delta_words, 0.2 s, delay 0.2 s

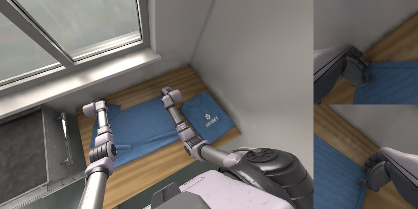R 66 812 390, 0 100 1, -40 -1 92, 27, tips 15 26 124, 22 68 125, 5 68 126, -13 69 121, -33 70 109. L -435 813 307, 0 100 0, 40 0 -92, 28, tips 15 -26 125, 22 -68 125, 5 -68 125, -13 -69 122, -33 -70 110. Base. Camera 830, 0 93 36, 100 0 0

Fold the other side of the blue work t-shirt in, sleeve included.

R down 6 open 1t500500500i500500500m500500500r500500500l500501500 L left 1 down 4 open 1t500500500i500500500m500500500r500500500l500500500 B500500500
